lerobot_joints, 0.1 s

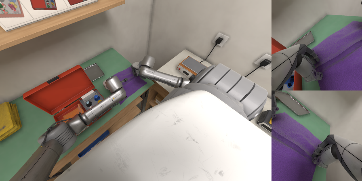R joints 0 44 -21 108 22 -57 32, 539 -404 17, -1 0 -100, 100 1 -1, 0, tips 17 40 134, 25 53 135, 7 52 135, -11 47 61. L joints 45 -1 -79 78 7 -85 91, 536 -173 19, -4 0 -100, -100 -3 4, 40, tips 14 -22 134, 26 -78 135, 7 -79 135, -11 -43 71. Torso joints 889. Base. Head -40 60. Camera 106 -46 711, 39 -32 -86, -64 -77 0
{"right_j1.pos": -0.3, "right_j2.pos": 43.5, "right_j3.pos": -20.5, "right_j4.pos": 107.8, "right_j5.pos": 21.5, "right_j6.pos": -56.9, "right_j7.pos": 31.6, "right_grip.pos": 0, "right_thumb_x.pos": 16.8, "right_thumb_y.pos": 39.6, "right_thumb_z.pos": 133.9, "right_index_x.pos": 25.2, "right_index_y.pos": 52.9, "right_index_z.pos": 134.8, "right_middle_x.pos": 7.4, "right_middle_y.pos": 52.5, "right_middle_z.pos": 135.3, "right_ring_x.pos": -10.7, "right_ring_y.pos": 46.6, "right_ring_z.pos": 60.5, "left_j1.pos": 44.8, "left_j2.pos": -1.0, "left_j3.pos": -79.0, "left_j4.pos": 78.4, "left_j5.pos": 7.3, "left_j6.pos": -84.9, "left_j7.pos": 91.5, "left_grip.pos": 38, "left_thumb_x.pos": 13.9, "left_thumb_y.pos": -22.5, "left_thumb_z.pos": 134.4, "left_index_x.pos": 25.8, "left_index_y.pos": -78.4, "left_index_z.pos": 135.4, "left_middle_x.pos": 6.6, "left_middle_y.pos": -78.6, "left_middle_z.pos": 135.2, "left_ring_x.pos": -10.7, "left_ring_y.pos": -43.5, "left_ring_z.pos": 71.0, "t1.pos": 888.9, "forward.pos": 0.0, "left.pos": 0.0, "turn_left.pos": 0.0, "pan.pos": -39.8, "tilt.pos": 59.6}

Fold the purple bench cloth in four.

{"right_j1.pos": -0.3, "right_j2.pos": 43.5, "right_j3.pos": -20.6, "right_j4.pos": 107.6, "right_j5.pos": 21.5, "right_j6.pos": -56.8, "right_j7.pos": 31.6, "right_grip.pos": 0, "right_thumb_x.pos": 18.3, "right_thumb_y.pos": 56.4, "right_thumb_z.pos": 128.0, "right_index_x.pos": 23.3, "right_index_y.pos": 46.3, "right_index_z.pos": 132.1, "right_middle_x.pos": 5.8, "right_middle_y.pos": 44.2, "right_middle_z.pos": 130.5, "right_ring_x.pos": -10.6, "right_ring_y.pos": 45.9, "right_ring_z.pos": 60.9, "left_j1.pos": 44.7, "left_j2.pos": -1.1, "left_j3.pos": -79.1, "left_j4.pos": 78.0, "left_j5.pos": 7.2, "left_j6.pos": -84.6, "left_j7.pos": 91.6, "left_grip.pos": 38, "left_thumb_x.pos": 13.8, "left_thumb_y.pos": -22.6, "left_thumb_z.pos": 134.4, "left_index_x.pos": 25.8, "left_index_y.pos": -78.4, "left_index_z.pos": 135.4, "left_middle_x.pos": 6.6, "left_middle_y.pos": -78.7, "left_middle_z.pos": 135.1, "left_ring_x.pos": -10.7, "left_ring_y.pos": -43.5, "left_ring_z.pos": 71.1, "t1.pos": 888.8, "forward.pos": 0.0, "left.pos": 0.0, "turn_left.pos": 0.0, "pan.pos": -39.8, "tilt.pos": 59.6}
